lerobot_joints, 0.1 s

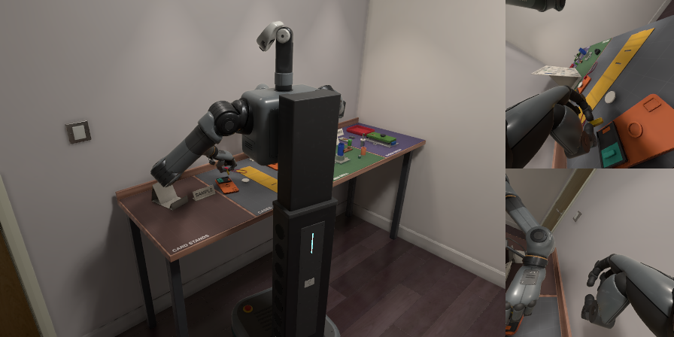R joints 44 56 -45 126 67 -45 5, 525 10 283, 18 30 -94, 38 86 35, 5, tips 17 31 108, 25 61 109, 6 44 75, -13 40 66. L joints 14 49 -36 102 -96 47 109, 452 66 65, 25 -16 -96, -4 98 -17, 0, tips 17 -36 108, 25 -54 109, 6 -44 65, -13 -41 58. Torso joints 712. Base. Camera -1011 665 793, 81 -41 -41, -46 -89 -1
{"right_j1.pos": 44.3, "right_j2.pos": 56.4, "right_j3.pos": -44.7, "right_j4.pos": 126.2, "right_j5.pos": 67.2, "right_j6.pos": -45.1, "right_j7.pos": 5.3, "right_grip.pos": 5, "right_thumb_x.pos": 16.9, "right_thumb_y.pos": 31.1, "right_thumb_z.pos": 108.0, "right_index_x.pos": 25.2, "right_index_y.pos": 61.2, "right_index_z.pos": 108.7, "right_middle_x.pos": 5.6, "right_middle_y.pos": 43.7, "right_middle_z.pos": 74.6, "right_ring_x.pos": -13.1, "right_ring_y.pos": 40.2, "right_ring_z.pos": 66.4, "left_j1.pos": 13.5, "left_j2.pos": 48.6, "left_j3.pos": -36.2, "left_j4.pos": 101.7, "left_j5.pos": -95.8, "left_j6.pos": 47.1, "left_j7.pos": 108.6, "left_grip.pos": 0, "left_thumb_x.pos": 16.9, "left_thumb_y.pos": -35.7, "left_thumb_z.pos": 107.5, "left_index_x.pos": 24.6, "left_index_y.pos": -54.4, "left_index_z.pos": 108.9, "left_middle_x.pos": 5.6, "left_middle_y.pos": -44.2, "left_middle_z.pos": 65.0, "left_ring_x.pos": -13.4, "left_ring_y.pos": -41.5, "left_ring_z.pos": 58.1, "t1.pos": 711.5, "forward.pos": 0.0, "left.pos": 0.0, "turn_left.pos": 0.0}

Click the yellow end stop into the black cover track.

{"right_j1.pos": 44.3, "right_j2.pos": 56.3, "right_j3.pos": -44.7, "right_j4.pos": 126.2, "right_j5.pos": 67.2, "right_j6.pos": -45.1, "right_j7.pos": 5.3, "right_grip.pos": 5, "right_thumb_x.pos": 16.9, "right_thumb_y.pos": 30.8, "right_thumb_z.pos": 108.0, "right_index_x.pos": 25.5, "right_index_y.pos": 60.7, "right_index_z.pos": 108.7, "right_middle_x.pos": 5.6, "right_middle_y.pos": 43.7, "right_middle_z.pos": 74.7, "right_ring_x.pos": -13.3, "right_ring_y.pos": 40.4, "right_ring_z.pos": 66.1, "left_j1.pos": 14.8, "left_j2.pos": 48.3, "left_j3.pos": -37.3, "left_j4.pos": 101.7, "left_j5.pos": -101.1, "left_j6.pos": 45.7, "left_j7.pos": 115.9, "left_grip.pos": 0, "left_thumb_x.pos": 17.9, "left_thumb_y.pos": -39.4, "left_thumb_z.pos": 106.1, "left_index_x.pos": 24.7, "left_index_y.pos": -51.6, "left_index_z.pos": 107.3, "left_middle_x.pos": 5.6, "left_middle_y.pos": -44.2, "left_middle_z.pos": 64.9, "left_ring_x.pos": -13.3, "left_ring_y.pos": -41.5, "left_ring_z.pos": 58.0, "t1.pos": 711.5, "forward.pos": 0.0, "left.pos": 0.0, "turn_left.pos": 0.0}
